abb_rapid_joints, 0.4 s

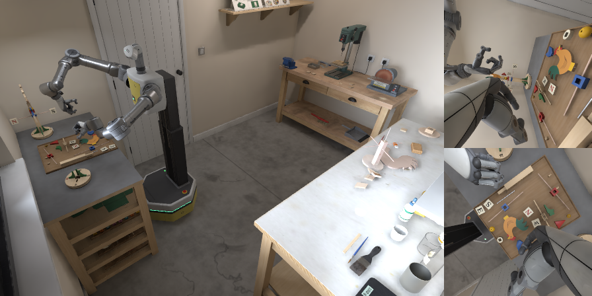R joints 102 61 -99 104 124 -93 37, 502 -259 1162, -85 -26 -45, 42 15 -89, 23, tips 15 23 122, 17 79 124, 6 47 80, -11 43 71. L joints 73 51 -97 118 -14 -27 48, 593 -29 1058, 68 -22 -70, 8 97 -23, 10, tips 17 -32 122, 18 -70 124, 7 -47 80, -11 -43 71. Torso joints 821. Base. Camera 750 1804 2081, -50 -63 -59, -78 62 0
T_ROB_R: MoveAbsJ [102.0,61.3,-99.2,103.9,124.3,-92.7,37.3], vmax, fine, tool0;
T_ROB_R: g_MoveTo 23.5;
T_ROB_R: Set_thumb [15.2,23.3,121.8];
T_ROB_R: Set_index [16.8,78.6,123.7];
T_ROB_R: Set_middle [6.3,47.3,80.4];
T_ROB_R: Set_ring [-10.7,43.4,71.1];
T_ROB_L: MoveAbsJ [72.8,50.6,-97.5,117.7,-14.2,-27.1,48.4], vmax, fine, tool0;
T_ROB_L: g_MoveTo 10.1;
T_ROB_L: Set_thumb [16.6,-32.0,122.3];
T_ROB_L: Set_index [17.9,-69.6,123.8];
T_ROB_L: Set_middle [7.0,-47.0,80.1];
T_ROB_L: Set_ring [-10.7,-43.4,71.0];
Set_torso [821.3];
Set_base [0.0,0.0,0.0];

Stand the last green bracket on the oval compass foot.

T_ROB_R: MoveAbsJ [103.2,56.6,-106.8,97.3,119.1,-90.7,58.1], vmax, fine, tool0;
T_ROB_R: g_MoveTo 23.7;
T_ROB_R: Set_thumb [15.0,23.1,121.8];
T_ROB_R: Set_index [16.4,78.6,123.6];
T_ROB_R: Set_middle [6.2,47.5,79.7];
T_ROB_R: Set_ring [-10.7,43.3,71.2];
T_ROB_L: MoveAbsJ [72.7,50.4,-97.2,117.5,-14.3,-26.4,48.2], vmax, fine, tool0;
T_ROB_L: g_MoveTo 9.9;
T_ROB_L: Set_thumb [16.5,-32.2,122.2];
T_ROB_L: Set_index [18.0,-68.7,123.8];
T_ROB_L: Set_middle [6.9,-47.2,80.3];
T_ROB_L: Set_ring [-10.7,-44.2,70.4];
Set_base [0.1,0.0,0.0];
